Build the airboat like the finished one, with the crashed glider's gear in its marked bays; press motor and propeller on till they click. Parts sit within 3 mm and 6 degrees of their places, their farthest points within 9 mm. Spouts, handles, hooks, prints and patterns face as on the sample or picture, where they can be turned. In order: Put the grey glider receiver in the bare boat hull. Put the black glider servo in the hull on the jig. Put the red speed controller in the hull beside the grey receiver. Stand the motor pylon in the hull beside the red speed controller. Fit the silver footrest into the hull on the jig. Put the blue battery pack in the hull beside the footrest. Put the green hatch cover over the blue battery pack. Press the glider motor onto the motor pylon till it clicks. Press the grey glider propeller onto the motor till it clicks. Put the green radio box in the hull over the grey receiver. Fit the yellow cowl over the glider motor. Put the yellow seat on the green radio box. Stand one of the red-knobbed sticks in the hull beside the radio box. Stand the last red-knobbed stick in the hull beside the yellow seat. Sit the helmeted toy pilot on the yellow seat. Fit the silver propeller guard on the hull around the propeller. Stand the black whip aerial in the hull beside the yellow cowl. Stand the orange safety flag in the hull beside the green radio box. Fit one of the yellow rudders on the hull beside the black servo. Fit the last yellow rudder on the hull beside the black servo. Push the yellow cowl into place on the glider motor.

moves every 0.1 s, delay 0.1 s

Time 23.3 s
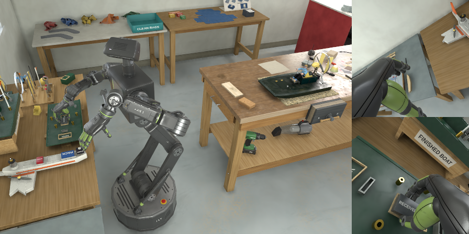C539 R322791605502600497405501470035t515517625i524567626m506568625r490543556l478542551e361759688 L419710474500600501586499551096t515512623i521394624m504394625r487393622l472396602e508696484

Rt500496500i500504500m500504500
Rt500493500i500512500m500511500r500499502l500499502
Rt500496500i500510500r500499504l500499503
Rt500501500m500506500r500497505l501497504
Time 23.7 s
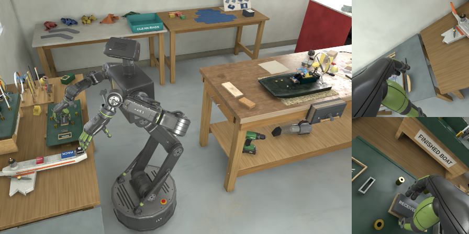C539 R322791605502600497405501470052t515511625i524578626m506578625r490542558l478541552e361759688 L419710474500600501586499551096t515512623i521394624m504394625r487393622l472396602e508696484

Rr500499506l501499505
Rr500500504
Rr500501503l500500503
Rt500501500r500500502
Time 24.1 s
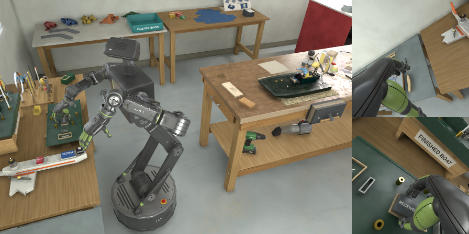C539 R322791605502600497405501470051t515513625i524580626m506579625r490541564l479540558e361759688 L419710474500600501586499551096t515512623i521394624m504394625r487393622l472396602e508696484

R500498501t500502500i500499500m500499500r500499502l500499502
R500493501t500505500i500495500m500495500r500499502
R500485501t500505500
R505478493500494500500t500505500i500494500m500495500
R513474481500485500500t500505500i500496500m500496500
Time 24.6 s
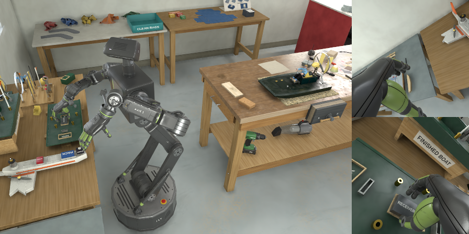C539 R322788606502600497405501470043t515517625i524576626m506576625r490540566l478539559e360758688 L419710474500600501586499551096t515512623i521394624m504394625r487393622l472396602e508696484

R522477468500477500500t500504499m500498499
R528483458500472500500t501510498i499495499m500495499r500500498l501501498
R531489453500469501500t500504499i500497499m500498499r500500499l501501500
R532492452500468501500t500498501i500501500m500500501r500500501
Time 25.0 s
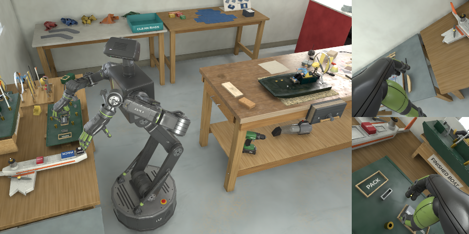C539 R331779593502600498418500442032t515524624i524571625m506571625r490540566l479539559e353760680 L419710474500600501586499551096t515512623i521394624m504394625r487393622l472396602e508696484

R532494453500467500500i500502501r500500501l500500501
R532494453500466500500
R532495453500466500500t500499500
R532496453499467500500
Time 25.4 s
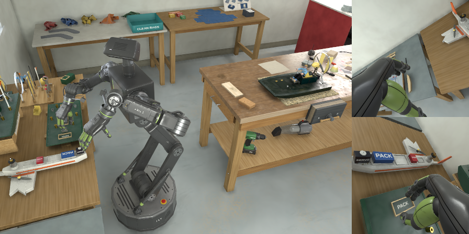C539 R344776572501600499455500411034t515522625i523571626m506571625r490540566l479539559e347763662 L419710474500600501586499551096t515512623i521394624m504394625r487393622l472396602e508695484

R532498453499468500500
R533499453499468500500
R531502456499470500500
R528505460499474500500
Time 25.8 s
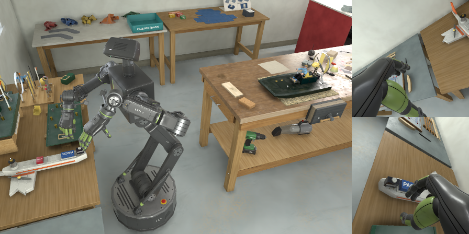C539 R360775549501600499508499400034t515522625i523571626m506571626r490540566l479539559e343763636 L419710473500600501586499551096t515512623i521394624m504394625r487393622l472396602e508695484

R521508470499479500500
R514511481499485500500
R507509492499491500500
R502505499
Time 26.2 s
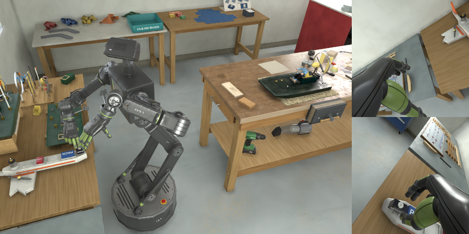C539 R368779537501600499536499407034t515522625i523571626m506571626r490540566l479539559e345763626 L419710473500600501586499551096t515512623i521394624m504394625r487393622l472396602e508695484

R500501501
hold
hold
R501502501500501500500
